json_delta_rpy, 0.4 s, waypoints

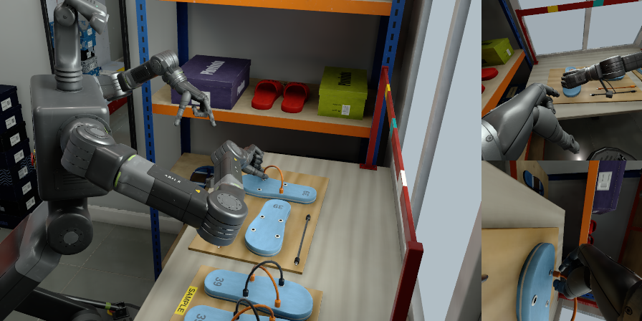R 564 -38 53, 78 -8 -62, 15 99 6, 9, tips 14 30 124, 15 64 125, 6 43 72, -10 40 65, -22 40 56. L 391 114 188, -19 -46 -87, -93 37 0, 72, tips 15 12 123, 15 -105 124, 6 -43 74, -10 -40 66, -22 -39 59. Base. Camera -29 -1215 766, 36 82 -45, 92 -39 3

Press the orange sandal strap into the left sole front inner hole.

{"right": {"position": {"x": 0.0, "y": 0.0, "z": 12.0}, "rotation": {"roll": -2.0, "pitch": 0.4, "yaw": 0.0}, "grip": 0.09, "thumb": {"thumb_x": -0.5, "thumb_y": -0.5, "thumb_z": 0.1}, "index": {"index_x": -0.1, "index_y": -0.3, "index_z": -0.2}, "middle": {"middle_x": 0.3, "middle_y": 0.1, "middle_z": 1.9}, "ring": {"ring_x": -0.1, "ring_y": 0.1, "ring_z": 0.6}, "little": {"little_x": 0.0, "little_y": 0.0, "little_z": 1.9}}, "left": {"position": {"x": 0.1, "y": 0.5, "z": -0.1}, "thumb": {"thumb_x": -0.1, "thumb_y": -0.3, "thumb_z": 0.1}, "index": {"index_x": -0.1, "index_y": -0.2, "index_z": 0.5}, "middle": {"middle_x": 0.2, "middle_y": 0.1, "middle_z": -0.2}, "ring": {"ring_x": 0.0, "ring_y": 0.0, "ring_z": 0.4}, "little": {"little_x": 0.2, "little_y": -0.1, "little_z": 0.0}}, "base": {"forward": 0.4, "left": 0.4, "turn_left": 0.0}}
